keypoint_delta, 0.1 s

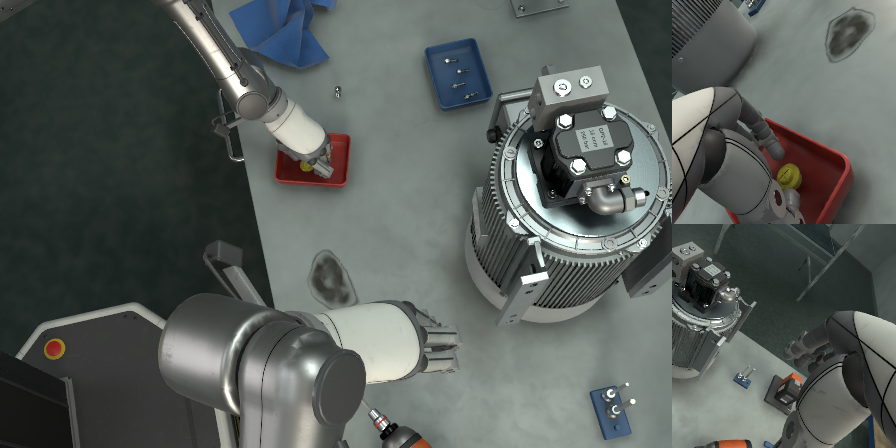R 3 816 157, 0 100 0, 98 0 22, 104, tips 9 -10 133, 25 112 135, 7 113 135, -11 113 131. L -108 1475 625, 7 100 1, -83 5 56, 18, tips 16 -27 122, 18 -75 123, 7 -47 79, -11 -43 70. Camera 1492, -4 94 33, 100 4 0

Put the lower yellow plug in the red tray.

R500500500500500500500500500 L500489499496500503504500498t500501500i500500500m500500500r500500500
